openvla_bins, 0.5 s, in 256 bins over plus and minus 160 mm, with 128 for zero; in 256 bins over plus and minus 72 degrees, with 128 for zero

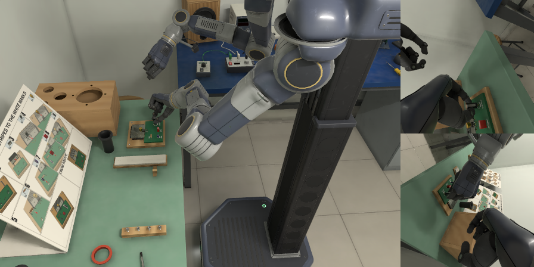R -199 -223 1254, -69 52 51, -1 69 -72, 9, tips 18 30 107, 18 64 108, 7 43 74, -10 40 66, -22 39 60. L -167 -55 1226, -57 72 41, 39 67 -63, 1, tips 15 -35 124, 16 -57 125, 6 -45 63, -10 -42 56, -22 -42 51. Base. Camera 855, 1 -72 -69

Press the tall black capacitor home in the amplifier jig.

128 128 128 128 128 128 23 128 128 128 128 128 128 128 128 128 128 128 128 128 128 128 128 133 133 129 128 128 0 128 128 128 128 128 128 128 128 128 128 128 128 128 128 128 128 128 128
